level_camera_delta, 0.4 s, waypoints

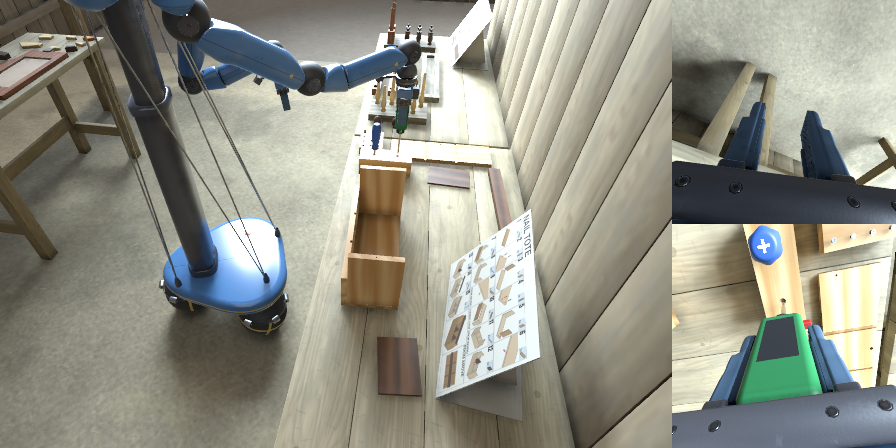R 220 766 1312, 0 100 0, 15 0 99, 46. L -207 873 1604, 12 99 4, -19 -1 98, 36. Base. Camera 993, 0 69 72, 100 1 0

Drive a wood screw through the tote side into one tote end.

R485476560501505497490 L500500500 B500500500
